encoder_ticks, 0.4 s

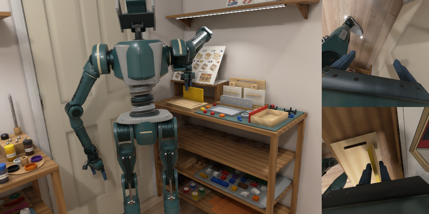R joints -62 141 25 86 -57 50 -12, 500 -346 972, 0 0 -100, 56 -83 0, 23. L joints -10 35 -55 52 -130 10 148, 131 327 514, 14 -14 -98, 72 70 0, 110. Torso joints 490. Base. Camera -1392 -3 1387, 96 -6 -28, -8 -99 -6
1343,3648,2337,3026,1394,2618,1911,23,1939,2446,1427,2644,567,2164,3729,110,490,0,0,2048

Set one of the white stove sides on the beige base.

1373,3644,2334,3038,1399,2639,1912,30,1939,2446,1426,2644,568,2163,3728,110,491,0,0,2048
